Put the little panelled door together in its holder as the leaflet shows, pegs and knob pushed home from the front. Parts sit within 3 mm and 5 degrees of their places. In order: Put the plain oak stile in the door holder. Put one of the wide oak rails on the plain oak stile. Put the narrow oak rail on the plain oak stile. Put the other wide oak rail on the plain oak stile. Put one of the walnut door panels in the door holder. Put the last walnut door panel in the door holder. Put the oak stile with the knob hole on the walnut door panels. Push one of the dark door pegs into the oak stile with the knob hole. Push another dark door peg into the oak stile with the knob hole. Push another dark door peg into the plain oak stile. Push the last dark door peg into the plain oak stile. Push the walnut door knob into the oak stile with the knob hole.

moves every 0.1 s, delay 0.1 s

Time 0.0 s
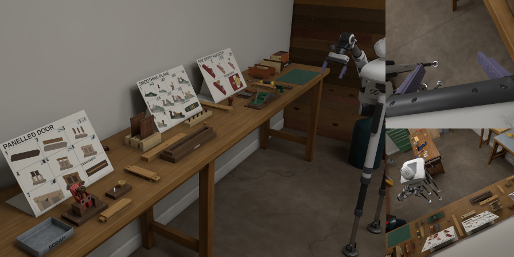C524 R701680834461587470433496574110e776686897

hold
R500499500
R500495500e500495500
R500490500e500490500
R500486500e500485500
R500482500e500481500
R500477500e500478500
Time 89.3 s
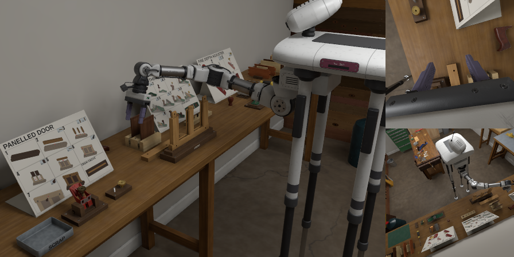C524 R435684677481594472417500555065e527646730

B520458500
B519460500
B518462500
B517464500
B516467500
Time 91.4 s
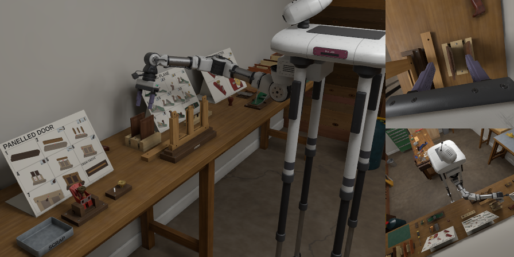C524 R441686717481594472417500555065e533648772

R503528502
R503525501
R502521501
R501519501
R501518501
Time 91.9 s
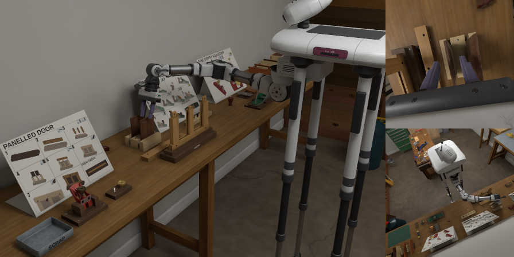C524 R442699718481594472416500554042e534654775

R500517500
R500515500
R500509500
hold
hold
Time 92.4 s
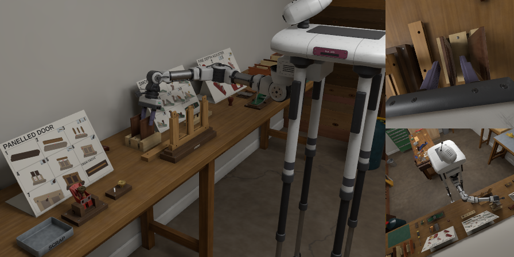C524 R442707718481594471416500554042e534657776

R500500500500500500460
R500500500500500500460
R500500500500500500460
hold
R500500500500500500470
hold
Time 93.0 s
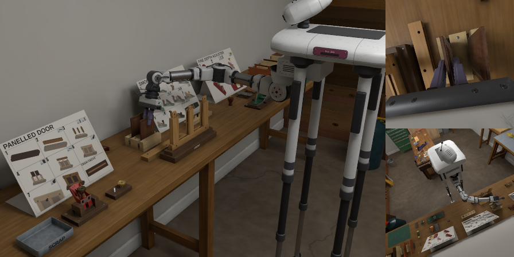C524 R442707718481594471416500554012e534657776

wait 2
R500498500
R500488500
R501476500
R504466501
R509462504
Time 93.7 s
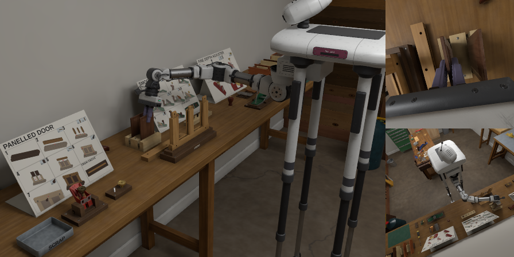C524 R443700718481594472416500554011e535653776

R518461509
R527461513
R534460515
R537459516499500499500
R538459518
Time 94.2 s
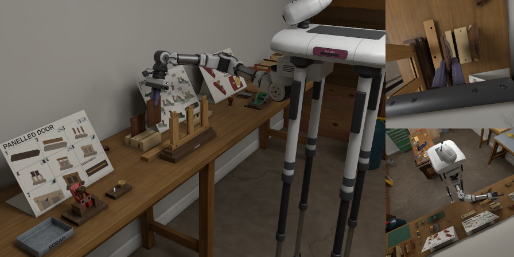C524 R456678725480594472416499555011e546642786

R538459518
R539458518
R538459517
R535463516
R531467514
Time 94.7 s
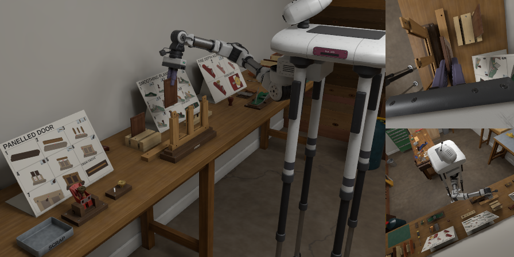C524 R476656735481594471417500555011e561632795

R524475511
R516482507
R508491504
hold
hold
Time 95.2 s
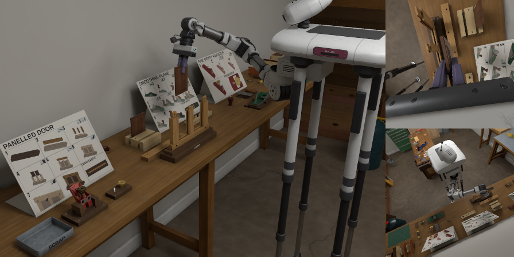C524 R485646739481594471416500555011e567629797

hold
R509501493
R520502485
R528502478501500500500
R532503475501500500500
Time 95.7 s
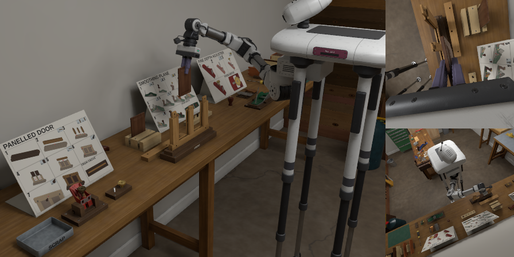C524 R492647734481594472417500555011e570629799

R529505477
R523506483500500500500
R514509490
R506512496
R502509499
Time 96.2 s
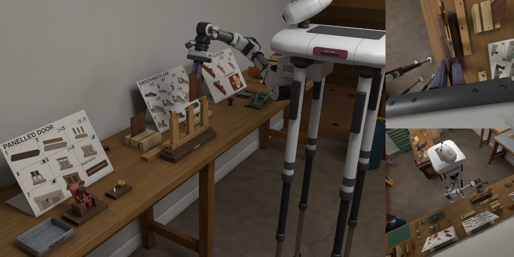C524 R503651726480594473417499555011e575629801

hold
R500500500
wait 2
R501501502
R502501504
R503501504
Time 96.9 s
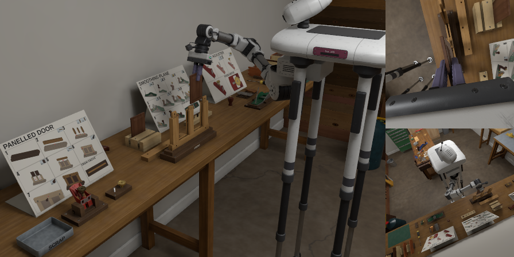C524 R503653727481594472417499555011e576630802

R502502504
R501503502
R500504501
R500504500
R500504500
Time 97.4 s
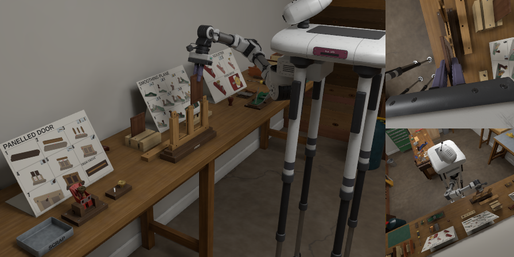C524 R504654728481594472417499555011e577631802

R500504499
R500504499
R500504499
R500505499
R500505500
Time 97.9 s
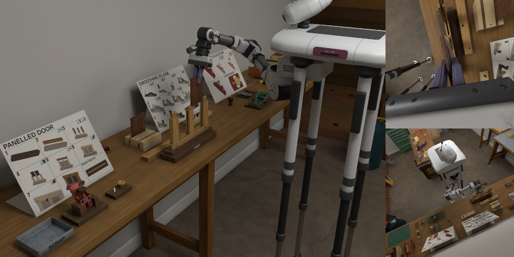C524 R504657728481594472417499555011e577632803

R500505500
R500505500
R500505500
R500505501
R500505500
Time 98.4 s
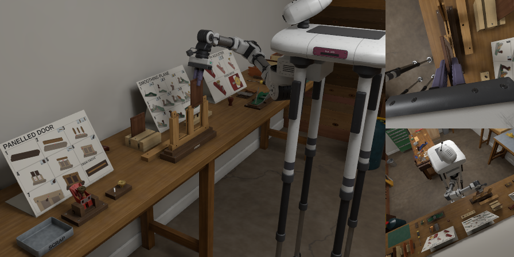C524 R504659727481594472417499555011e577634803

R500505500
R500504500
R500503500
hold
hold
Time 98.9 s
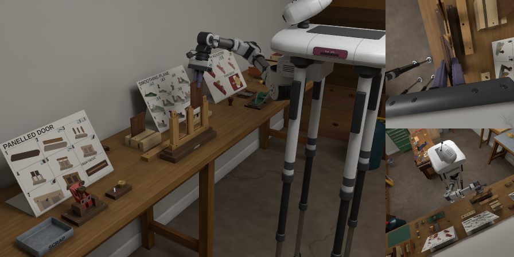C524 R504662727481594472417499555011e577635804

hold
R500511500
R500523500
R499531501
R499533501
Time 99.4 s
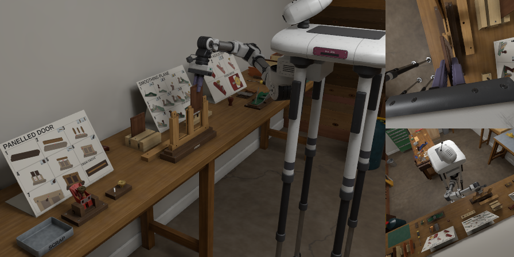C524 R504670727481594472416499555011e577638805

R500534500e501519505
R500533500e501519505
R500531501
R500527501
R500520501
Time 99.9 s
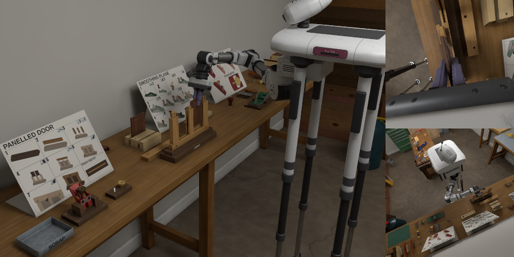C524 R504687727481594472416499555011e578648807

R500513501
R500509500
R500508500501500501500
R499505500
hold
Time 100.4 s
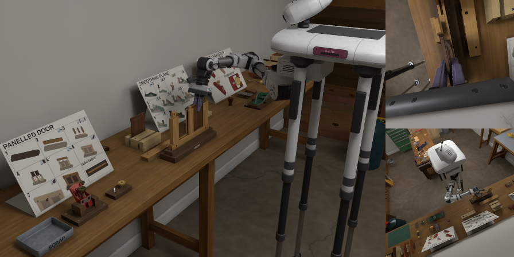C524 R504692727480594472416499555011e578650808

hold
hold
R499500500500500500500
hold
hold
hold
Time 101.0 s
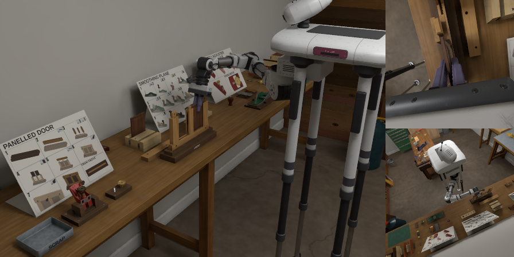C524 R504692727481594471416500555011e578650808

R500500500
hold
hold
hold
hold
R500500500500500500531
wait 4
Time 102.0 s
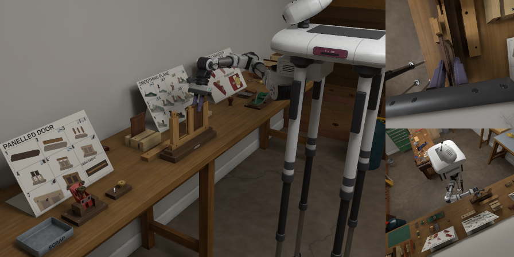C524 R504692727481594471416499555032e578650808

hold
hold
hold
R500495500
R500486500501500500500
